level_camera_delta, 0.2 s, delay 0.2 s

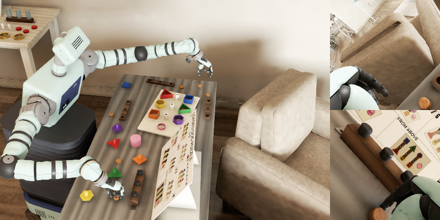R -198 1247 987, 0 100 0, 99 0 -13, 10, tips 13 23 104, 13 56 105, 5 37 61. L 236 1134 1754, -1 100 0, -99 -1 15, 25, tips 13 -13 104, 13 -65 105, 5 -37 62. Base. Camera 1260, 0 62 78, 100 -1 0

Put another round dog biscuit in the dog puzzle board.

R501475504500499500490t501509498i501491498m500500497 L507521493500495500499t500500500m500500500 B500500500
